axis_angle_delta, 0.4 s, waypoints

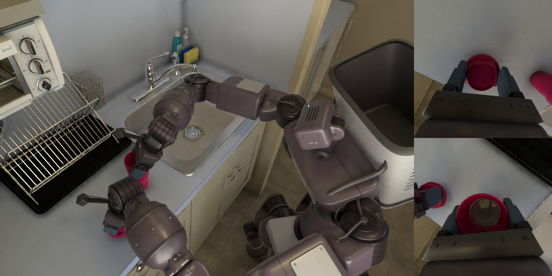R 761 -135 1026, 55 0 -84, 0 -100 0, 74. L 829 22 971, 31 -12 -94, -33 -94 1, 61. Camera 675 471 1764, -16 -68 -72, -98 17 6

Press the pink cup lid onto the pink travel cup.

right position: 0.0 -0.1 -0.1; rotation: -0.25 0.43 -0.87 0.5; gripper: 9.4
left position: 0.0 0.0 -0.1; rotation: -0.67 0.62 -0.41 0.2; gripper: 5.7
